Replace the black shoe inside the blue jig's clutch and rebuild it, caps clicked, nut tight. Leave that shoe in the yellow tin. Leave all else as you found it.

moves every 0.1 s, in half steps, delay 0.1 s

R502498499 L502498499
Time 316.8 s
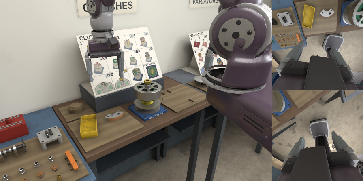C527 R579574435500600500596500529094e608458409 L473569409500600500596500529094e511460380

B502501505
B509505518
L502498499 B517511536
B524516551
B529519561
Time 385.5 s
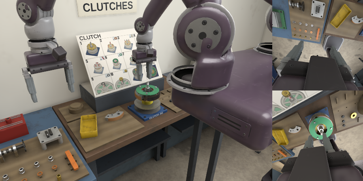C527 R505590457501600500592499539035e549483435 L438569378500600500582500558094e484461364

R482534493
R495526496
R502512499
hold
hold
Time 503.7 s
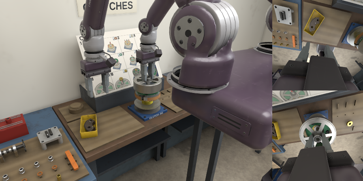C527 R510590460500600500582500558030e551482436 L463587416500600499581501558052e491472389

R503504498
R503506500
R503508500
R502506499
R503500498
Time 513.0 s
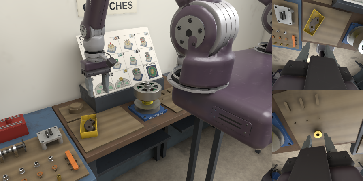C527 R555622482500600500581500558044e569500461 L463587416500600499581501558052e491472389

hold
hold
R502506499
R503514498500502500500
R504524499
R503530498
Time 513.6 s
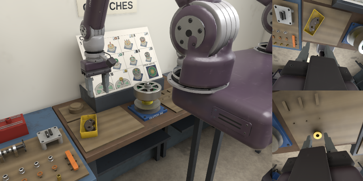C527 R555624483500600500581500558044e569502462 L463587416500600499581501558052e491472389

R502524499
R502516499
hold
hold
R500498500501500502460
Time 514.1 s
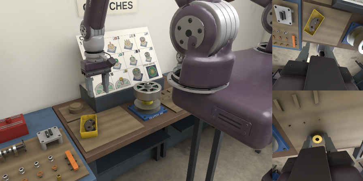C527 R556630482500600500582500558044e569507463 L463587416500600499581501558052e491472389

R500498500501500502460
R502498499500500500468
hold
hold
hold
R502486499
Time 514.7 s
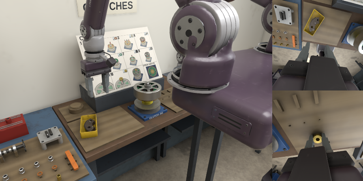C527 R556630483500600500582500558029e569507463 L463587416500600499581501558052e491472389

R499474498500496500500
R494462495500486500500
R488456491500470500500
R479456488500448500500
R471458484500430500500
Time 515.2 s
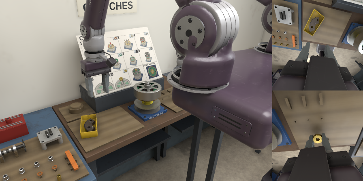C527 R554623482500600500575500567029e569501461 L463587416500600499581501558052e491472389

R467460480500420500500
R464458479500416500500
R466458481498414501500
R466458481498412501500
R464458479498412501500
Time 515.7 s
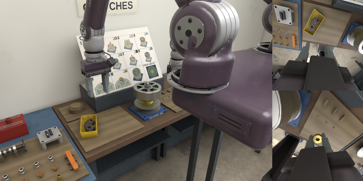C527 R544611477499600500503500600029e564490453 L463587416500600499581501558052e491472389

R463456480500412500500
R463456480500412500500
R464458479500414500500
R463460480498414501500
R462462479498412501500
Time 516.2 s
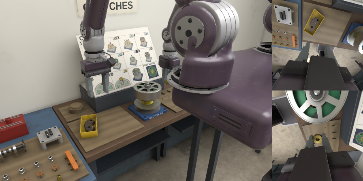C527 R535601472500600500435500576029e561484448 L463587416500600499581501558052e491472389

R459466478498412501500
R456470475500412500500
R456472475500414500500
R456472475498414501500
R458470477498414501500
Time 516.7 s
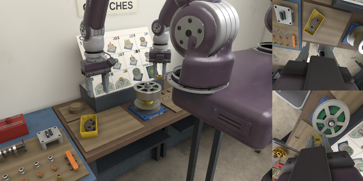C527 R523592466501600500400501505029e557480441 L463587416500600499581501558052e491472389

R458472477498414501500
R462476479498424501500
R470482483500440500500
R479498488500456500500
R488516491498472501500
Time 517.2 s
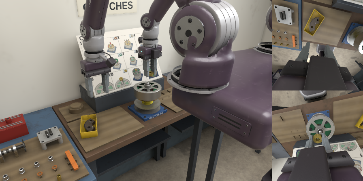C527 R512586461501600500422501438029e553479436 L463587416500600499581501558052e491472389

R496524495500486503500
R502520499
R503510498
R502502499
hold
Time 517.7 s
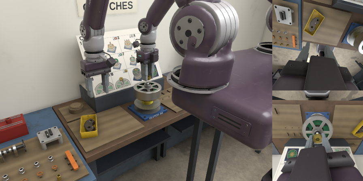C527 R510590460500600500431500428029e551483436 L463587416500600499581501558052e491472389

hold
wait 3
R504500499
R506504501
R504508502
R503510500
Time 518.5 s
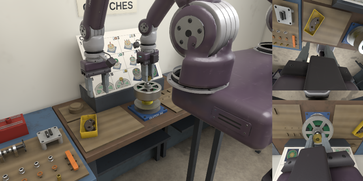C527 R510591460500600500431500428029e551483436 L463587416500600499581501558052e491472389

R502512499
R502510499
R502506499
hold
hold
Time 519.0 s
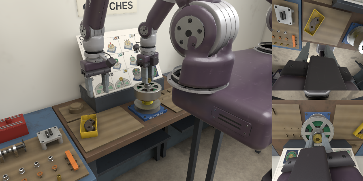C527 R510594460500600500431500428029e550485437 L463587416500600499581501558052e491472389

hold
R503502500500546500500
R503502500500592500500
R503500500502612499500
R503500500502612499500
R503500500502612499500
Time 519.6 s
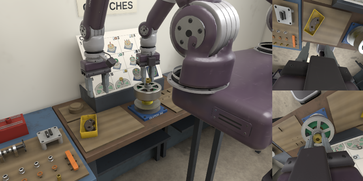C527 R510594460500600499404500473029e550485437 L463587416500600499581501558052e491472389

R503500500502612499500
R503500500502614499500
R503500500502614499500
R503500500502612499500
R501500502500612497500
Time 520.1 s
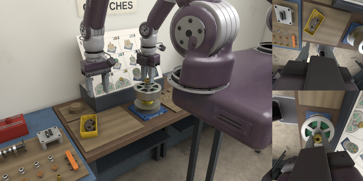C527 R510594460499600499428500570029e551485437 L463587416500600499581501558052e491472389

R501500502500612497500
R501500502502612499500
R501500502502612499500
R501500502502612499500
R501500502502612499500
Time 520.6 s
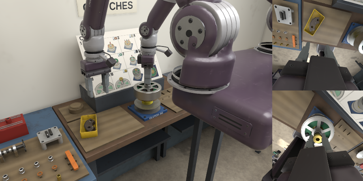C527 R510594460499600500524500597029e551485437 L463587416500600499581501558052e491472389

R501500502502612499500
R501500502502612499500
R501500502502612499500
R502500503502612499500
R502498503502612499500
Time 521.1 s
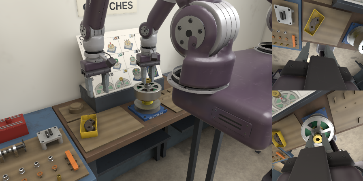C527 R510594459499600500596501528029e551485437 L463587416500600499581501558052e491472389

R502498503502612499500
R502498503500612497500
R502498503500612497500
R504498502500612497500
R504498502502612499500
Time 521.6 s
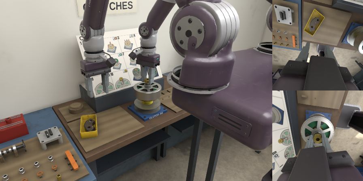C527 R510594460500600500565500424029e550485437 L463587416500600499581501558052e491472389

R504498502502612499500
R504498502500612497500
R504498502500604497500
R504498502502564499500
R504498502500524500500
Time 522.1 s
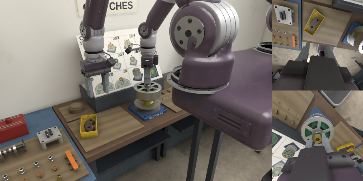C527 R510594460500600500474500403029e550485437 L463587416500600499581501558052e491472389

hold
hold
R504498502502498499510
R503498500502498499509
hold
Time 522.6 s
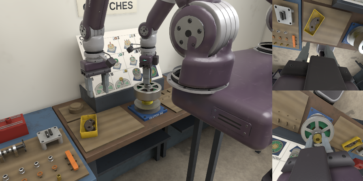C527 R510594460500600500469500405031e550485437 L463587416500600499581501558052e491472389

hold
R504498499500492500500
R504498499500456500500
R503498500498418501500
R502498499498398501500
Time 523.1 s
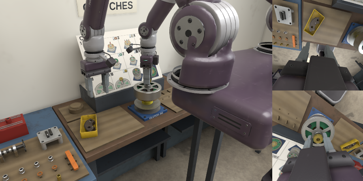C527 R510594460501600500482500402038e550485437 L463587416500600499581501558052e491472389

R502498499500394500500
R502498499500394500500
R503498500500394500500
R503498500498394501500
R503498500498394501500
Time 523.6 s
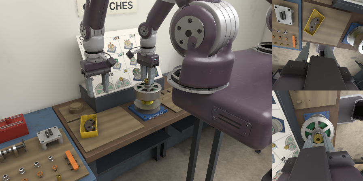C527 R510594460500600501577500437038e550485437 L463587416500600499581501558052e491472389

R502498499500394500500
R502498499500394500500
R502498499500394500500
R503498500498394501500
R504500499497394500500
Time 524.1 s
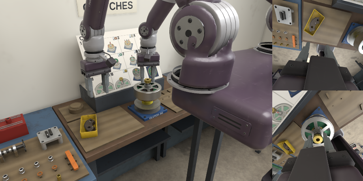C527 R510594460500600501598500520038e550485437 L463587416500600499581501558052e491472389

R504500499500394500500
R502498499500394500500
R502498499500396500500
R502498499500394500500
R502498499498394501500
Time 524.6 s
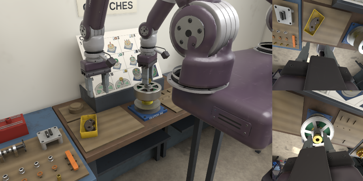C527 R510594460500600500538500592038e550485437 L463587416500600499581501558052e491472389

R502498499498394501500
R503498500500394500500
R503498500500392500500
R502498499500394500500
R503498498498394501500
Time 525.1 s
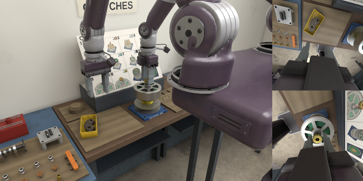C527 R510594460500600500444500583038e550485437 L463587416500600499581501558052e491472389

R504498499498394501500
R503498500500394500500
R503498500501394502500
R502498499498394501500
R502500499498402501462
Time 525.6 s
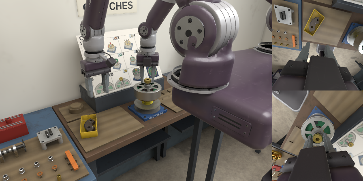C527 R510594460500600500401500490038e550485437 L463587416500600499581501558052e491472389

R502500499500438500500
R504502499
hold
R504502499500500500500
hold
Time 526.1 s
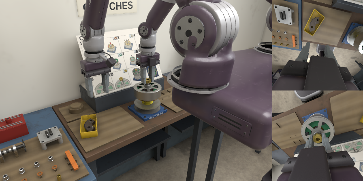C527 R510594460500600500411500454030e550485437 L463587416500600499581501558052e491472389

hold
R504502499500544500500
R504502499500588500500
R504502499500606500500
R502502499500608500500
R502502499502608499500
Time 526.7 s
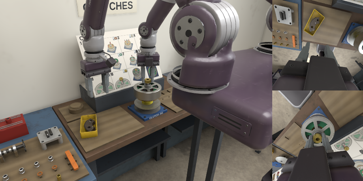C527 R510594460500600499400500502030e550485437 L463587416500600499581501558052e491472389

R502502499502608499500
R502502499500608500500
R502502499501608502500
R500502500502610499500
R500502500500608500500
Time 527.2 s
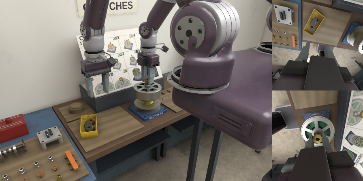C527 R511594460500600500446500584030e551485437 L463587416500600499581501558052e491472389

R500502500501608502500
R500500500501610502500
R501500502502608499500
R500500503502608499500
R500500503503608500500
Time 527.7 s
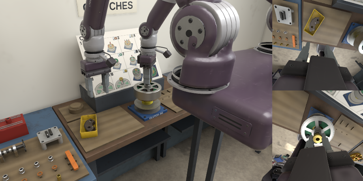C527 R511594460500600500540500592030e550485437 L463587416500600499581501558052e491472389

R501500502503610500500
R503500500501608502500
R503500500503606500500
R503500500502606499500
R503500500502606499500
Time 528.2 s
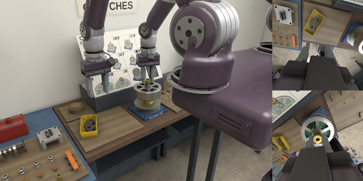C527 R510594460500600500599500517029e550485437 L463587416500600499581501558052e491472389

R503500500502608499500
R503500500502606499500
R503500500502606499500
R503500500502606499500
R503500500502604499500
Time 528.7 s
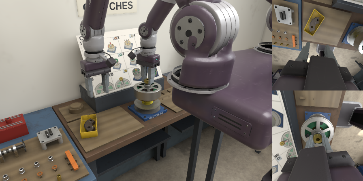C527 R510594460500600500568500427029e550485437 L463587416500600499581501558052e491472389

R503500500502604499500
R503500500502606499500
R503500500502600499500
R501500502502562499500
R501500502502522499500
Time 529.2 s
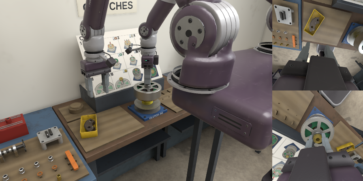C527 R510594460500600499479499402029e550485437 L463587416500600499581501558052e491472389

hold
hold
R501500502502498499510
R501500502502498499509
hold
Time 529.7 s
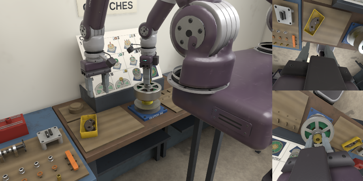C527 R510595460500600499469499405039e550486437 L463587416500600499581501558052e491472389

hold
R504496499500492500500
R504498499500456500500
R503498498500418500500
R502498499500400500500
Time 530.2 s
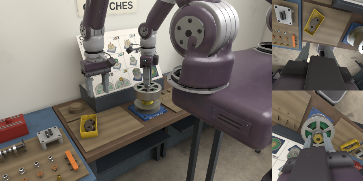C527 R510595460501600500483500401038e550486437 L463587416500600499581501558052e491472389

R503498500498394501500
R503498500498394501500
R503498500498396501500
R502498499500394500500
R502498499500394500500
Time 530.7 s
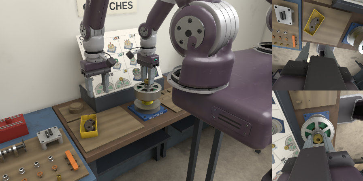C527 R510595460500600500577500437038e550485437 L463587416500600499581501558052e491472389

R502498499500394500500
R503498500498394501500
R503498500498394501500
R503498500500394500500
R502500499500394500500
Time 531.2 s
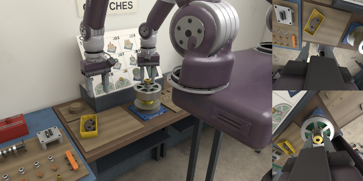C527 R510594460500600500596500530038e550485437 L463587416500600499581501558052e491472389

R503500498500396500500
R502498499498394501500
R502498499498394501500
R503498500500394500500
R504498499500394500500
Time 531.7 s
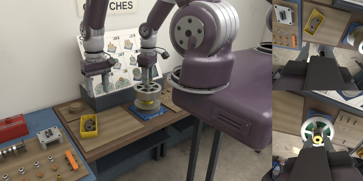C527 R510595460499600500538500592038e550485437 L463587416500600499581501558052e491472389

R502498499500394500500
R502498499500394500500
R502498499500394500500
R502498499500394500500
R504498499498396501500
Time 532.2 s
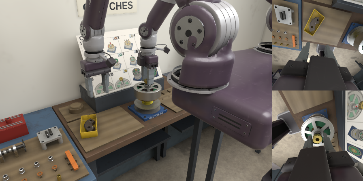C527 R510595460500600500444500583038e550485437 L463587416500600499581501558052e491472389

R504498499498394501500
R503498500500394500500
R502498499500394500500
R502500499498394501500
R502500499498402501462
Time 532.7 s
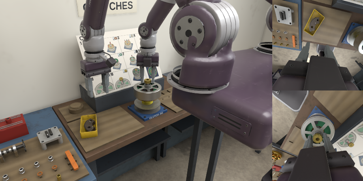C527 R510595460501600499401500489038e550486437 L463587416500600499581501558052e491472389

R503500500500438500500
hold
hold
R504500499
hold
hold
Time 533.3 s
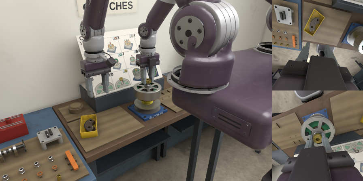C527 R510595460501600500411500454029e550486437 L463587416500600499581501558052e491472389

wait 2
R504500499500544500500
R504500499500586500500
R503500498500604500500
R503500498502606499500
R502500499502606499500
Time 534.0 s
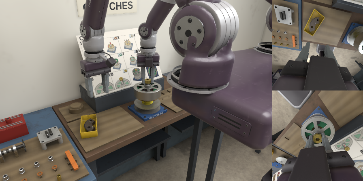C527 R510595460500600499400500503029e550486437 L463587416500600499581501558052e491472389

R502500499502606499500
R502500499502606499500
R502500499502606499500
R500500500502606499500
R500500500502606499500
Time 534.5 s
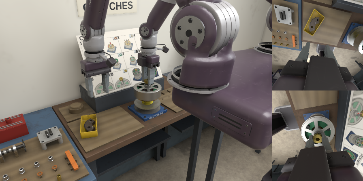C527 R511595460499600499456500590029e551485437 L463587416500600499581501558052e491472389

R500500500502606499500
R500500500502604499500
R498500501502604499500
R500500503502606499500
R500498503502606499500
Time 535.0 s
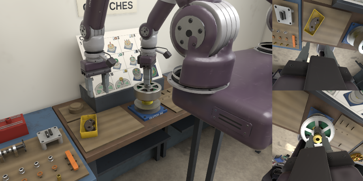C527 R511595459500600500550501587029e550486437 L463587416500600499581501558052e491472389

R500498503502606499500
R500498503502606499500
R501498504502606499500
R501498504502606499500
R502498503503606498500
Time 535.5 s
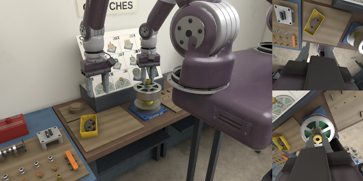C527 R510595459499600500599501516029e550486437 L463587416500600499581501558052e491472389

R502498503503606498500
R502498503500606497500
R502498503502604499500
R505498504502604499500
R505498504502606499500
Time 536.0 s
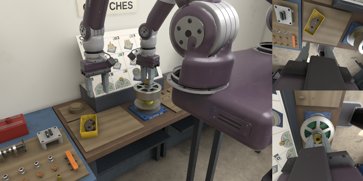C527 R510595459500600500569500427029e550486437 L463587416500600499581501558052e491472389

R504498502500606497500
R504498502500606497500
R504498502502598499500
R506498501502562499500
R506498501502524499500
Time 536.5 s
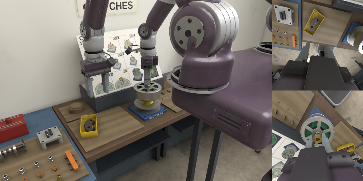C527 R510595460500600500480500402029e550486437 L463587416500600499581501558052e491472389

hold
hold
R506498501500500500510
R506498501500500500509
R503496500502498499500
